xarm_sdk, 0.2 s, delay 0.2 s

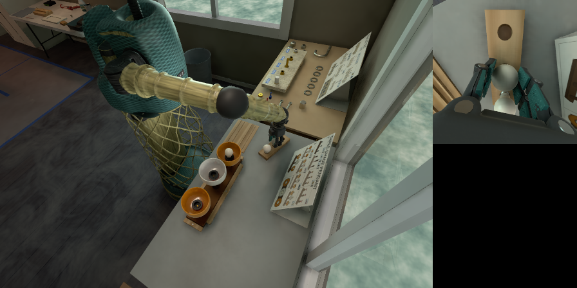R 718 89 68, 1 1 -100, 75 -66 0, 45. Base. Camera 828 -752 1144, -33 51 -80, 90 43 -10
arm.set_servo_cartesian([717.8, 89.5, 68.1, 180.0, -0.8, 48.9])
arm.set_gripper_position(339)
base.move(0.0, 0.0, 0.0)

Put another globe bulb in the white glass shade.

arm.set_servo_cartesian([718.0, 89.4, 74.9, 179.9, -0.8, 48.9])
arm.set_gripper_position(287)
